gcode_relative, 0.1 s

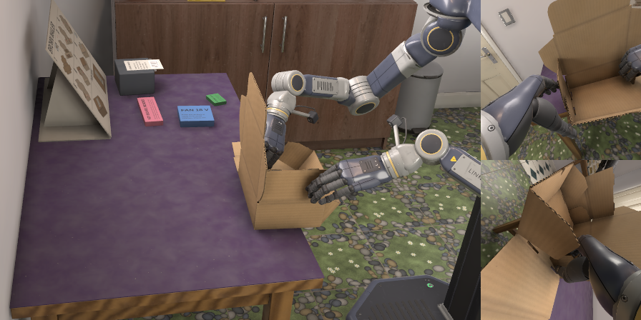R 580 -99 20, 50 1 -87, 6 100 4, 0, tips 14 41 123, 21 54 125, 5 52 124, -13 50 121, -27 50 109. L 472 143 100, 33 -32 -89, -94 -13 -31, 95, tips 15 8 124, 21 -103 125, 4 -102 126, -13 -103 122, -27 -98 106. Base. Camera 968 1250 876, -21 -83 -51, -98 21 7

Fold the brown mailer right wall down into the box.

T2 G91 G1 X2.5 Y-4.5 Z-3.1 A1.9 B-2.8 C0.9 S95.3
